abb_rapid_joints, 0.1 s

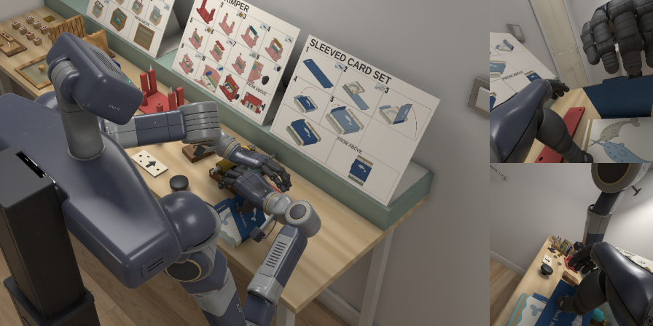R joints 48 22 -58 100 94 -81 -67, 384 1 943, 0 67 -74, 0 74 67, 56, tips 15 11 124, 21 82 125, 4 82 126, -13 83 122, -28 84 109. L joints -29 87 133 75 -46 -101 -120, 495 -5 881, -12 -62 -78, -41 74 -53, 96, tips 16 18 119, 21 -112 121, 4 -112 122, -13 -113 119, -29 -110 98. Torso joints 561. Base. Camera -353 -822 2067, 51 53 -67, 72 -69 -1
T_ROB_R: MoveAbsJ [48.2,21.8,-57.8,99.9,93.9,-80.7,-66.6], vmax, fine, tool0;
T_ROB_R: g_MoveTo 56.0;
T_ROB_R: Set_thumb [14.8,11.1,124.3];
T_ROB_R: Set_index [21.0,81.8,125.4];
T_ROB_R: Set_middle [4.0,82.3,125.5];
T_ROB_R: Set_ring [-12.5,82.6,121.8];
T_ROB_R: Set_little [-27.5,84.4,109.4];
T_ROB_L: MoveAbsJ [-29.5,87.5,133.2,74.7,-46.1,-100.6,-120.0], vmax, fine, tool0;
T_ROB_L: g_MoveTo 96.0;
T_ROB_L: Set_thumb [15.6,18.3,119.2];
T_ROB_L: Set_index [21.0,-112.2,120.6];
T_ROB_L: Set_middle [4.0,-112.2,122.3];
T_ROB_L: Set_ring [-12.8,-112.6,118.6];
T_ROB_L: Set_little [-28.6,-109.9,98.5];
Set_torso [560.9];
Set_base [0.0,0.0,0.0];

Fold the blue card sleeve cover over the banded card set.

T_ROB_R: MoveAbsJ [45.4,19.6,-59.0,97.5,91.6,-77.2,-69.6], vmax, fine, tool0;
T_ROB_R: g_MoveTo 55.5;
T_ROB_R: Set_thumb [14.9,11.4,124.3];
T_ROB_R: Set_index [21.0,81.8,125.3];
T_ROB_R: Set_middle [4.1,81.6,125.5];
T_ROB_R: Set_ring [-12.5,82.4,121.8];
T_ROB_R: Set_little [-27.5,84.6,109.4];
T_ROB_L: MoveAbsJ [-29.4,87.4,133.3,74.6,-46.0,-100.7,-120.2], vmax, fine, tool0;
T_ROB_L: Set_thumb [14.9,18.5,119.1];
T_ROB_L: Set_index [20.9,-112.3,120.6];
T_ROB_L: Set_middle [4.0,-112.1,122.5];
T_ROB_L: Set_ring [-12.6,-112.6,118.7];
T_ROB_L: Set_little [-28.6,-109.0,99.1];
Set_base [0.0,0.1,0.0];
